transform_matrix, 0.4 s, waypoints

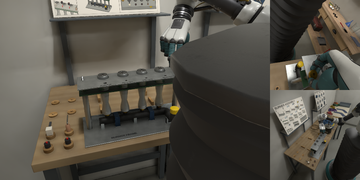R 365 -283 191, 0 0 -100, -25 97 0, 17, tips 15 31 124, 24 63 125, 6 63 124, -10 40 61, -21 40 55. Base. Camera 52 248 393, 62 -65 -44, -73 -68 -2
matrix: -0.969 -0.246 0.000 0.365 -0.246 0.969 -0.004 -0.283 0.001 -0.004 -1.000 0.191; gripper: 0.017; thumb: 0.015 0.031 0.124; index: 0.024 0.063 0.125; middle: 0.006 0.063 0.124; ring: -0.010 0.040 0.061; little: -0.021 0.040 0.055
base: 0.000 0.000 0.000

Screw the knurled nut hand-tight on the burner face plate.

matrix: -0.995 -0.103 -0.001 0.365 -0.103 0.995 -0.001 -0.282 0.001 -0.001 -1.000 0.192; gripper: 0.002; thumb: 0.018 0.058 0.112; index: 0.022 0.050 0.121; middle: 0.006 0.051 0.119; ring: -0.010 0.041 0.057; little: -0.021 0.040 0.052
